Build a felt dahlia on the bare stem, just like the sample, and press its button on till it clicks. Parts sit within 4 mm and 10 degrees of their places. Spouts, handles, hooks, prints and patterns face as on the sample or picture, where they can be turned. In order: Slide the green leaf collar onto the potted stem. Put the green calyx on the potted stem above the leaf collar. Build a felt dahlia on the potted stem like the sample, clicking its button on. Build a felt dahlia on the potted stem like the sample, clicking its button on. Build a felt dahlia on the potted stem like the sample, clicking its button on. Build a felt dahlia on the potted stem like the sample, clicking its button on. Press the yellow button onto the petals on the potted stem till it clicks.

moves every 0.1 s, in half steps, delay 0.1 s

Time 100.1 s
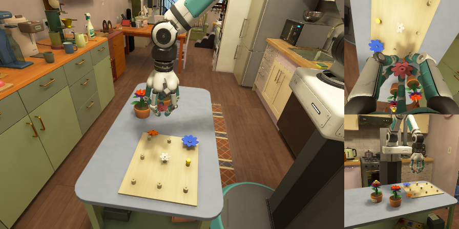C535 R494592389500600499430501571034t500475647i524492646m515520646r485520647l476492646e569467385

R461502582502494501500
R461502582501494498500
R461504579500494500500
R461504576500494500500
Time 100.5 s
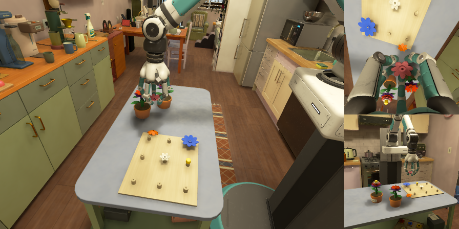C535 R486592406501600500427500568034t500475647i524492646m515520646r485520647l476492646e564474393

R463502573502494501500
R466504570502494501500
R467504566500494500500
R468504564500494500500
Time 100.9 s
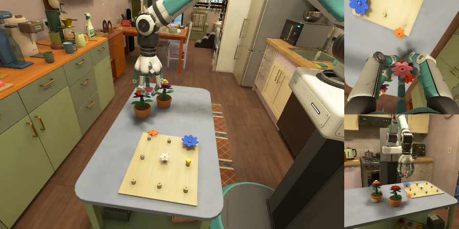C535 R479592422500600500424500565034t500475647i524492646m515520646r485520647l476492646e560481400

R470504558500494500500
R471504554500494500500
R475506547
R479512542502496501500
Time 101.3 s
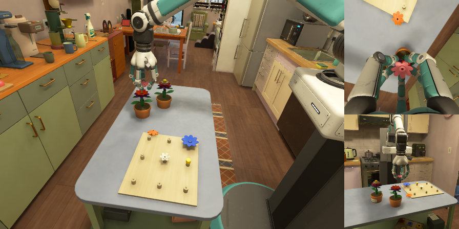C535 R473592434501600500421501561034t500475647i524492646m515520646r485520647l476492646e557490405

R482516534
R483518527500498500500
R486516520
R491514514
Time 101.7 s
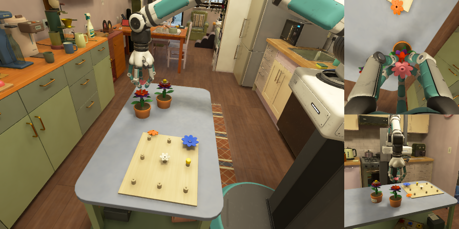C535 R471595440500600500420500560034t500475647i524492646m515520646r485520647l476492646e556495408

R494508508
hold
hold
hold
hold
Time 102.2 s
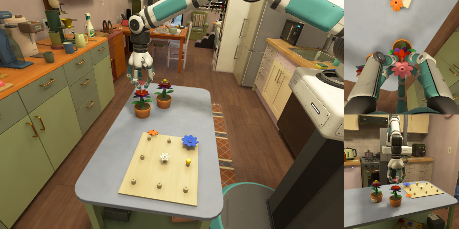C535 R470596441500600500420500559034t500475647i524492646m515520646r485520647l476492646e555497409

hold
R494504501
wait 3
R496506502
R496508502
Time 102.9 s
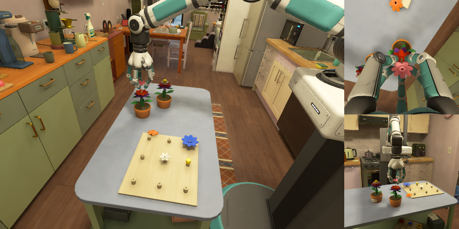C535 R470596441500600500420500559034t500475647i524492646m515520646r485520647l476492646e555497408

R497512503
R499514502
R497514500
R497514500
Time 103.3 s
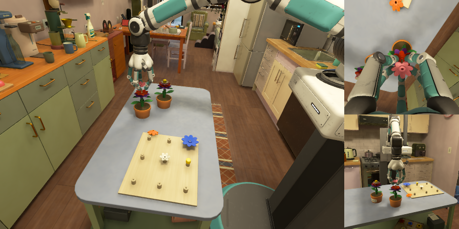C535 R470598441500600500420500559034t500475647i524492646m515520646r485520647l476492646e555497409

R497514500
R497514500
R495512503
R495512506
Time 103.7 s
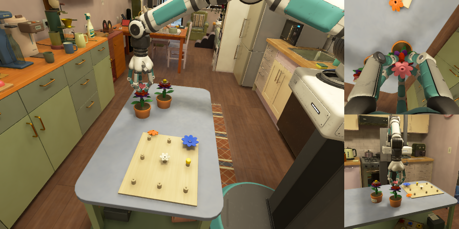C535 R470600441500600500420500559034t500475647i524492646m515520646r485520647l476492646e554498409

R495510506
R495510506
R496510505
R496510502
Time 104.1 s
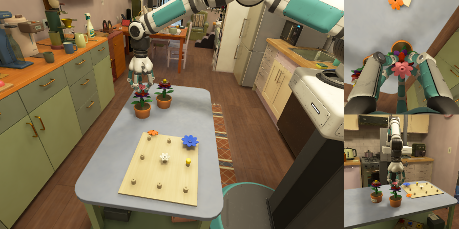C535 R470602442500600500420500559034t500475647i524492646m515520646r485520647l476492646e554499409

R496510502
R496508502
R496506502
hold
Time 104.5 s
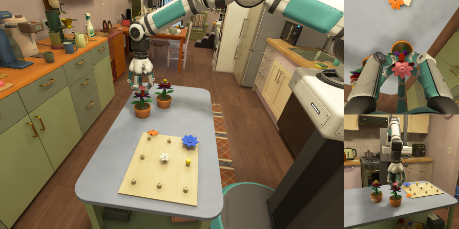C535 R470603441500600500420500559034t500475647i524492646m515520646r485520647l476492646e554500409

hold
Rt500496500i503499500m502503500r498503500l496499500
Rt500493500i507498500m504506500r496506500l493498500
Rt500490500i510497500m506508500r494508500l490497500
Rt500491500i510497500m506508500r494508500l491497500
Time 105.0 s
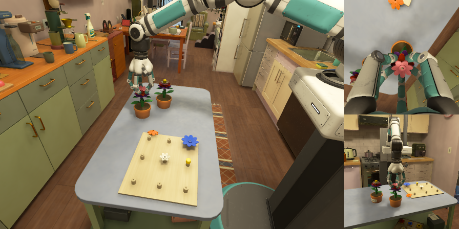C535 R470603441500600500420500559043t500470647i527491646m517524646r483524647l472491646e554500409

hold
Rt500497500r498503500
hold
hold
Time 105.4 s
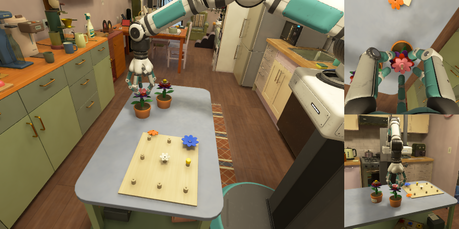C535 R470603441500600500420500559059t500463647i536489646m522530646r478530647l465489646e554500409

R495504503
hold
hold
hold
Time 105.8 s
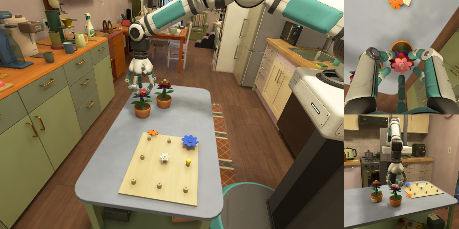C535 R470603442500600500420500559059t500463647i536489646m522530646r478530647l465489646e554500409

R495504503
hold
hold
hold
R496492502
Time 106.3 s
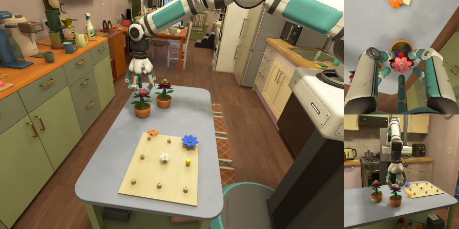C535 R469603442500600500420500559059t500463647i536489646m522530646r478530647l465489646e554501409

R496480502
R496474502
R496476502
R496488502
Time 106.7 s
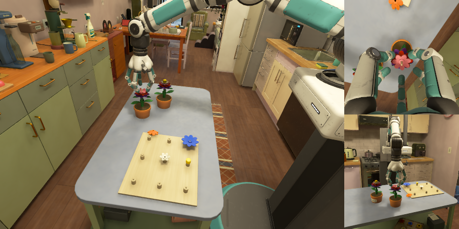C535 R470598442500600500420500559059t500463647i536489646m522530646r478530647l465489646e555498409

R496498502
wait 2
Rl499500500
Rt500492502i512496503m505506502r496506502l488496503
Rt500475505i536488503m514519505r486520505l467489504
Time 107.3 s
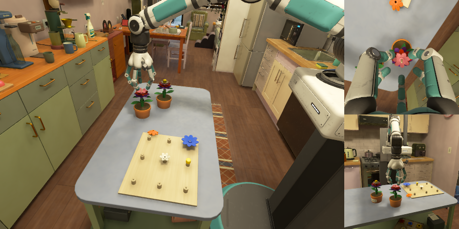C535 R470597442500600500420500559061t500461647i538488647m523531647r477531647l463488647e555497409

Rt500458503i561480493m523532503r477532503l441481494
Rt500457498i558481486m524533499r476533499l437479482
Rt500473495i539487484m518525495r481525495l454485480
Rt500485496i516495490m510514496r489515496
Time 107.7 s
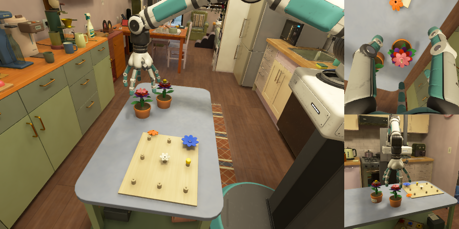C535 R470597442500600500420500559150t500415649i601467639m548566649r452566649l397466637e555497409

Rt500494498i511497492l490497492
Ri509497493m502503499r498503499
Rt500506500m499499500r501499500
R497504500t500509500m497496500r503496500
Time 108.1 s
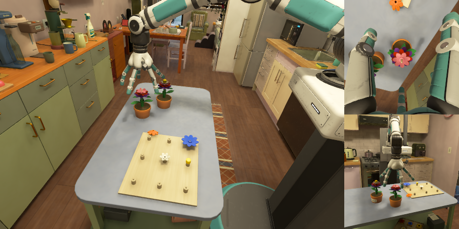C535 R470597442500600500420500559158t500409647i612464631m552572647r447573647l388464630e555497409

R498504496500500503500t500512500m495493500r505493500
R500504490501500506500t500510499m494492499r506492499
R506504484501502506500t500508499m494492499r506492499
R509502476501504508500t500506499m494492499r506492499
